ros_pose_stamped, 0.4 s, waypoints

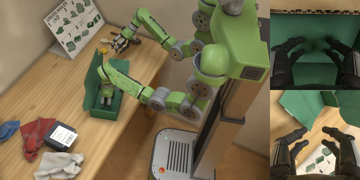R 539 -294 932, 49 47 -74, 40 63 67, 33, tips 19 -25 146, 18 25 146, -18 25 146, -18 -25 146. L 520 28 837, 2 -1 -100, -1 100 -1, 50, tips 18 32 146, 18 -33 146, -18 -35 147, -18 36 146. Base. Camera 232 900 2113, 10 -61 -79, -98 -19 2
right_pose: {position: {x: 0.5388, y: -0.2938, z: 0.9321}, orientation: {x: 0.288, y: 0.886, z: 0.320, w: 0.171}}
right_gripper: {position: 0.0331}
right_thumb: {thumb_x: 0.0188, thumb_y: -0.0246, thumb_z: 0.1462}
right_index: {index_x: 0.0184, index_y: 0.0245, index_z: 0.1463}
right_middle: {middle_x: -0.0184, middle_y: 0.0247, middle_z: 0.1462}
right_ring: {ring_x: -0.0184, ring_y: -0.0248, ring_z: 0.1461}
left_pose: {position: {x: 0.5203, y: 0.0278, z: 0.8374}, orientation: {x: -0.003, y: 1.000, z: -0.003, w: 0.010}}
left_gripper: {position: 0.0496}
left_thumb: {thumb_x: 0.0183, thumb_y: 0.0325, thumb_z: 0.1460}
left_index: {index_x: 0.0184, index_y: -0.0332, index_z: 0.1461}
left_middle: {middle_x: -0.0184, middle_y: -0.0348, middle_z: 0.1466}
left_ring: {ring_x: -0.0184, ring_y: 0.0355, ring_z: 0.1464}
base: {forward: 0.0000, left: 0.0000, turn_left: 0.000}

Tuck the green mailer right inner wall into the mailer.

right_pose: {position: {x: 0.5393, y: -0.2934, z: 0.9118}, orientation: {x: 0.262, y: 0.909, z: 0.289, w: 0.148}}
right_gripper: {position: 0.0336}
right_thumb: {thumb_x: 0.0189, thumb_y: -0.0245, thumb_z: 0.1460}
right_index: {index_x: 0.0184, index_y: 0.0248, index_z: 0.1462}
right_middle: {middle_x: -0.0184, middle_y: 0.0253, middle_z: 0.1461}
right_ring: {ring_x: -0.0184, ring_y: -0.0253, ring_z: 0.1460}
left_pose: {position: {x: 0.5172, y: 0.0276, z: 0.8212}, orientation: {x: -0.007, y: 1.000, z: -0.002, w: 0.006}}
left_gripper: {position: 0.0686}
left_thumb: {thumb_x: 0.0183, thumb_y: 0.0352, thumb_z: 0.1469}
left_index: {index_x: 0.0184, index_y: -0.0487, index_z: 0.1491}
left_middle: {middle_x: -0.0184, middle_y: -0.0352, middle_z: 0.1467}
left_ring: {ring_x: -0.0184, ring_y: 0.0354, ring_z: 0.1478}
base: {forward: 0.0000, left: 0.0002, turn_left: 0.000}
